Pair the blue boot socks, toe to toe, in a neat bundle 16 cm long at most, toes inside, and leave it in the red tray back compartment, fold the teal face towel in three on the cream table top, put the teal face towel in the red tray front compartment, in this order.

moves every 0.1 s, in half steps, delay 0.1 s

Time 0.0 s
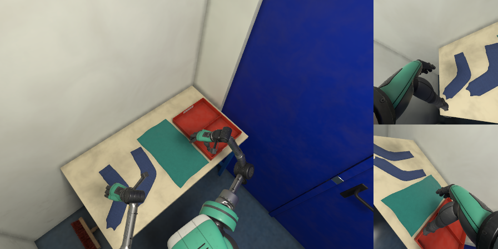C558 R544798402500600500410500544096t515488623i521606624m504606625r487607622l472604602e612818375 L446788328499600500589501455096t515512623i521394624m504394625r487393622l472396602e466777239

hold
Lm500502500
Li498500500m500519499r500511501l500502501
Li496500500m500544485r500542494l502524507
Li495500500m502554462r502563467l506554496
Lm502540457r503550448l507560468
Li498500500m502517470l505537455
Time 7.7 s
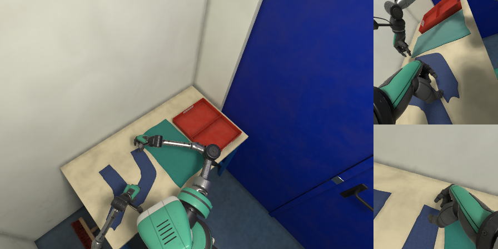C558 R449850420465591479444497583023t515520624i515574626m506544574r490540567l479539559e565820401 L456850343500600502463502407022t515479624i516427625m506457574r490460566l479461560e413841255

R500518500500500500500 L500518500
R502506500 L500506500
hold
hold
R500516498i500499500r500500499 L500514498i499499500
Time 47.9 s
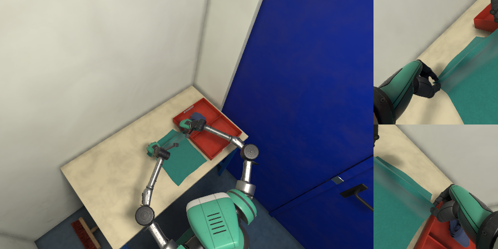C558 R525847452498600503423497563000t517540623i516557625m506545562r490543556l478542551e618803397 L482847412499600503557503418000t516460622i517443624m507455562r490457556l478458551e474816310

R558462436t500515494i503483493 L560460436498500500500t501484494
R565474431498500498500t500517493i503482492 L563474431e480480474
R566490428 L566488428e483484477
R566502428 L568502428e483494479
R565520431 L565520431e486504485
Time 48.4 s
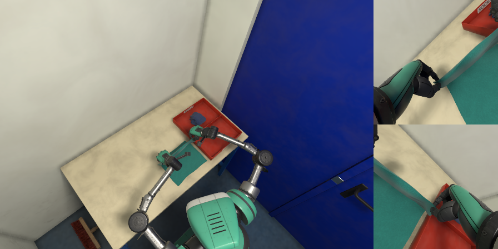C558 R541840434498600503423497564000t517540623i516557625m506545562r490543556l478542551e638808390 L498840394498600503557504418000t517460623i518443624m507455562r490457556l478458551e468811302

R561532433 L561532433e490510490
R556546439 L556546439e490516492
R552562446 L552562446i501518493e493522497
R540572457 L542572458e496526501
R530576467 L530576469
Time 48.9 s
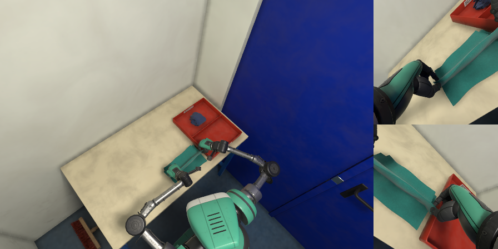C558 R556851417498600503423497564000t517540623i516557625m506545562r490543556l478542551e654826381 L513851378498600503557504418000t517461623i518444625m507455562r490457556l478458551e464814299

R518562478 L518562480t501482493i502518492
R512542487 L512540487t501483493
R507518492t500509496i502488495m500500502r499499502l500499501 L507518492t500489496i500511495m499500503r500501502l500501501
Rt499497500i500500499m500499507r500499504l501499503 L505504495t499502500i498499499m499501506r500501504l500501503
R503496497t498488502i499509501m500500507r500497507l501498507 L503496495t498511501i497491500m499499508r500503507l501503506
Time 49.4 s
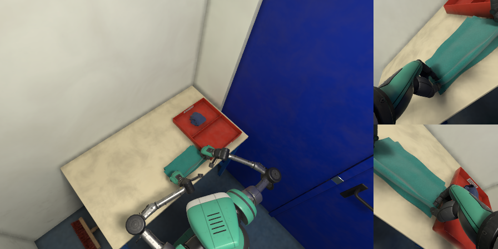C558 R560863413498600502423497564000t517540623i516557624m506545564r490542557l478541552e659837374 L517863374498600503557503418000t516461623i517443625m506456564r490458557l478459552e464820299

R503496497t498487502i499510501m500499509r500498507l501498506 Lt499512501i498490501m500501509r500502507l501502507
R502496498t499489501r500499505 L500496498t499511501i498491501r500501505
Rt500496500l500500502 L500498500t500504501i499497501m500501503
Ri500501500r500500502 Lr500500502
Rt500501500l500500501 Li500501500r500500501
Ri500499500 Lt500499500
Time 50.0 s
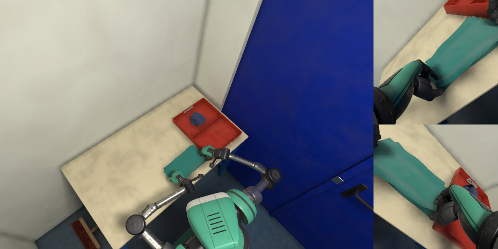C558 R561862412498600502423498564013t515527624i515567625m506543574r490540566l479540559e660837374 L518862373499600503557503418013t515474625i515433626m506457574r490460566l479461559e464820299

hold
L502498500
R500502498
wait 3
R500488500t500498500i500502500 L502488498t500501500i500499500
R500474500t500497500i500503500 L502474498t500502500i500498500
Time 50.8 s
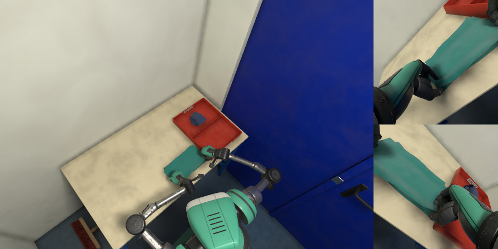C558 R561863412498600502423498564012t515527624i515566625m506543574r490540566l479539560e660837374 L518862373499600503557503418013t515473625i515434626m506457574r490460566l479461559e464820299

R500456500500498500500t500495500i500505500 L500458500500502500500t500505500i500495500
R498448500500492500500t500498500i499502500 L499450504500508500500t500501500i500499500
R492460502500484500500t500496500i499505500 L498460509500516500500t501505500i500495500e496480491
R488478503500474500500t500498500i500502500 L496478511500526500500t501501500i500499500
R487490505500468500500t500496500i500504500 L497492513500532500500t500505500i500495500
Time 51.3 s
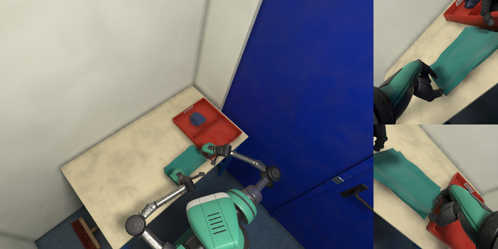C558 R560852412498600502419498559019t515523624i515571625m506543574r490540566l479539560e658833377 L518852374499600503551503414018t515477625i515430626m506457574r490460566l479461559e464815298

R484498503500466500500t500498500i500501500 L497498515500534500500t500501500i500499500
R484500503498464500500t500496500i500503500 L498500517500536500500t500504500i500496500
R484500503498464502500t500498500 L497500515502538498500t500501500i500499500
R484502503500464502500t500497500i500503500 L497500515502536498500t500504500i500496500
R484500503500464500500 L497500515500536500500t500501500i500499500
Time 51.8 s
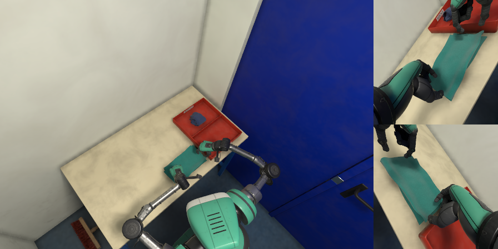C558 R556851414498600501404498529026t515518624i515575625m506543574r490540566l479539560e655829380 L517851378499600503521503402025t515481625i515425626m506457574r490460566l479461559e460818294

R485500505500464500500t501497500i500503500 L498500517502536500500t500504500i500497500e494508491
R485500505500464500500i500502500 L498500517502536498500t500501500i500499500
R484502503500464500500t500497500i500503500 L497500515500536498500t500504500i499497500
R484502503500464500500 L497500515500536500500t500502500
R484500503500462502500t500497500i500503500e472472521 L497500515502536500500t500503500i500497500
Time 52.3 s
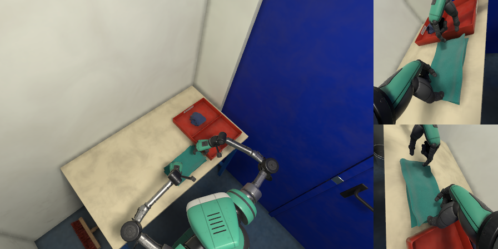C558 R551852415498600500400498495031t515515624i515579625m506543574r490540566l479539560e651821384 L516852383501600502486502401030t515484625i515422626m506457574r490460566l479461559e459822293

R484500503500462502500e468476521 L497500515502538500500i500499500
R484500503500464500500t500497500i500502500 L498500517502538500500t500503500i500497500
R484500503500464500500i500502500 L498500517500536500500
R484500503500466500500t500498500i500502500 L497500515500534500500t500503500i500497500
R486500503500468500500t500498500i500502500 L497498513502532500500i500498500
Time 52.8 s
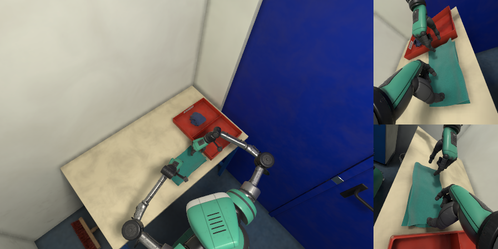C558 R547852416497600499408497461036t515511624i515582625m506543574r490540566l479539560e642813389 L516852387501600502453502412036t515488625i515418626m506457574r490460566l479461559e460826295

R490500502500476500500 L498500511500524500500
R494500501500484500500 L499500506500516500500
hold
L500498500500502500500
hold
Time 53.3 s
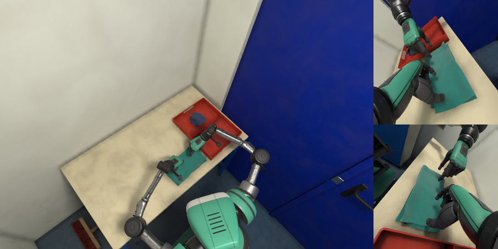C558 R544852416498600498418497443039t515509624i515584625m506543574r490540566l479539560e635810392 L515852390502600502437503423038t515490625i515416626m506457574r490460566l479461559e463828298

R500500500
R500502500 L500504498
R496516499500498500500 L497516497500498500500e494502491
R491534498500496500500 L495534495500496500500e491508488
R489550496500496500500 L492550493500496500500
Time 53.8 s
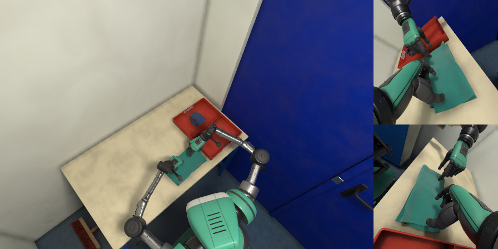C558 R544854416498600499418497443039t515509624i515584625m506543574r490540566l479539560e635810393 L515853389502600502437503422038t515490625i515416626m506457574r490460566l479461559e462828298

R489558498500496500500 L492560493500496500500
R494550499 L497550495
R498536498t500503500i500498500 L500536498t500499500i500502500
R499520496t500507500i500494500r500500499 L502520500t501497500i501504500
R497518497t501516499i501487499m500500497r500500497l500500498 L503516503t501488499i501512499m500500497r500499498l500499498
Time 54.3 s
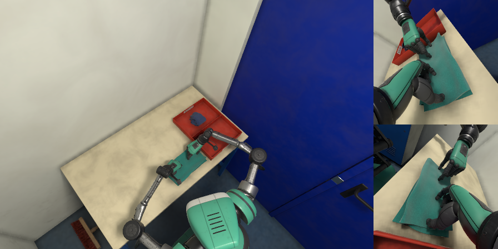C558 R542865416498600499419497441040t515508624i515583625m506543574r490540566l479539560e633811394 L514865388501600503439503421038t514490625i515416626m506457574r490460566l479461559e461833295

R496518499t502525497i502479497l501500497 L502516508t503479497i502520497r500500497l501500497
R496516499t503526497i503479497m500500497r500500497 L502516508t503477496i502522496m500500497r500500497l501500497
R498516498t502522496i502480496m500500497r500500497l501501497 L504516507t503479496i502521496m500500497r500500497l501500498
R498516500t502514497i502482496m500500497r500500497 L503514505t502485497i502517496m500500497r500500497l500500498
R498514500t501507499i501486497m500500497r500500497l500500498 L501512506t502491499i502515497m500500497r500500497l500500498
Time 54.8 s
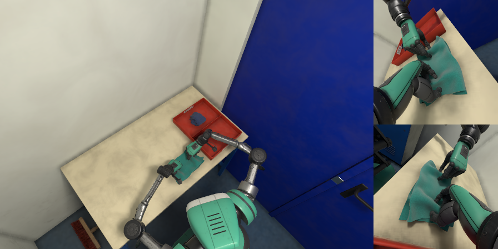C558 R540866414498600499419497441011t515531622i516570624m506543570r490540562l479540556e632811394 L515866389501600503439503421010t515469621i516431624m506457570r490460562l479461556e462834296

R498514498500500498500t501507499i501486497m500500497r500500497l500500498 L501512506t501493499i501515497m500500497r500500497l500500498
R498514498m500500497l500500498 L501512506t501495500i501512498m500500497r500499497l500499498
R498514500t502509498i502487497m500500497r500501498l500501498 L501512506t501492499i501513497m500500497l500499498
R498514500t502512497i502485496l500501498 L501512506t501491498r500499498
R496514499t502513497i502485496m500501498r500501499 L503514505t501489497i502514496m500499498l500499499
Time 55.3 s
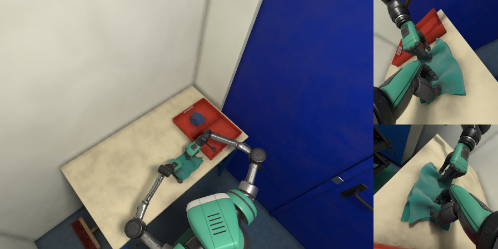C558 R539866414498600499419497441006t515532622i516564624m507543565r490540558l479540553e631811394 L516866390501600503439503421005t515467622i516436624m506457565r490459558l479460553e463834297

R496514499t502514496i502485495r499501499l500501499 L504514507t502486496i503516495r499499499l500499499
R496514499t502514496i502485495m500501499 L504514507t502485496i503516495m500499499
R496514499t502515496i502485495m500501499r500501499 L504514507t502484495i502516495r499499499l500499499
R495514497r500501499 L504514507r500499499
Rt502516495i502486495 L501512506t502483495i502516495m500499500
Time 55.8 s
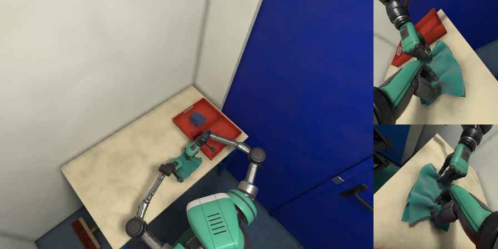C558 R538866413498600499419498441003t515534622i516560623m507545563r490542557l478542551e631810395 L517865392501600503439503421004t515467623i516440624m506456563r490458557l478459551e463834299

R498512500i502485495r500501499
R500510502 L498510502t502482494i503516494r500499500
R500508502i503485495 L498508502t502481494i503517494
R500500500t503517495 L498500502
R500488500i503484494 L498488502
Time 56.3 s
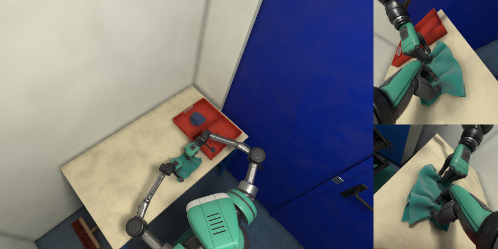C558 R538865413498600499419498441003t515534623i516559624m507545562r490543556l478542551e631810395 L517865392501600502439503421003t515466623i516441624m506455563r490457556l478458551e464833299

R500468500 L498468502t502481494i503518493
R500448500t502517494i502483494 L500448500e501470504
R500438498 L502438500i503519493e503464505
R500440500 L502440500t502482493e505468505
R500454500t502518493i503483493 L500456500i503520492
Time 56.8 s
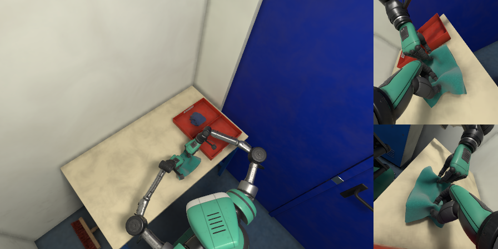C558 R538854412498600499419498441002t515535623i516559624m507545562r490543556l478542551e631808394 L517854392501600502439503421001t515465623i516440625m506455563r490457556l478458551e464828300

R500474500 L500474500t502481493
R500488500 L500488500
R500496500
hold
hold
